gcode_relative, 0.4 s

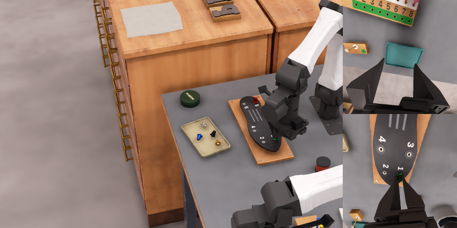R 276 -189 835, -1 2 -100, -90 -43 0, 11. L 396 295 889, 1 -4 -100, -4 100 -4, 75. Camera 725 1032 2048, -8 -75 -66, -99 16 -6

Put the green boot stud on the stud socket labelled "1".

T1 G91 G1 X-2.3 Y-0.2 Z0.0 A1.5 B-0.7 C-46.4 S1.3
T2 G91 G1 X0.0 Y0.1 Z0.0
